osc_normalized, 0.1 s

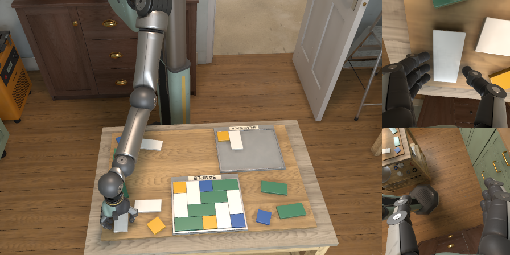R 317 -375 1332, 40 45 -80, 74 -67 -1, 126, tips 0 -75 145, 23 74 147, 0 74 147, -23 74 147. L 486 664 876, 1 -1 -100, -89 46 -1, 58, tips 0 39 145, 23 -37 146, 0 -37 146, -23 -37 147. Base. Camera 597 1315 2063, -36 -56 -75, -84 54 0

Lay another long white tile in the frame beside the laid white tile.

[0.000, 0.000, 0.000, 0.000, 0.000, 0.000, -1.00, 0.000, 0.000, 0.000, 0.000, 0.000, 0.000, 0.000, 0.000, 0.000, 0.000, 0.000, 0.000, 0.002, 0.000, -0.008, 0.000, 0.000, 0.000, 0.13, 0.000, 0.000, 0.000, 0.000, -0.006, 0.000, 0.000, -0.006, 0.000, 0.000, -0.006, 0.000, 0.000, 0.000, 0.000]
